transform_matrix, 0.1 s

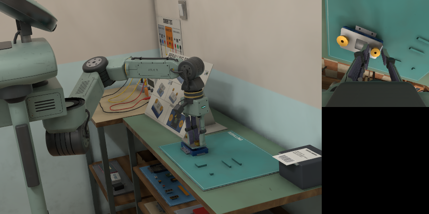R 656 51 59, 0 0 -100, 37 -93 0, 32. Camera 111 -1446 638, 26 92 -27, 95 -30 -11
matrix: 0.929 0.369 0.001 0.656 0.369 -0.929 0.003 0.051 0.003 -0.003 -1.000 0.059; gripper: 0.032

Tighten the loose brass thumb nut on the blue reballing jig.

matrix: 0.613 0.790 -0.001 0.656 0.790 -0.613 0.004 0.051 0.003 -0.003 -1.000 0.059
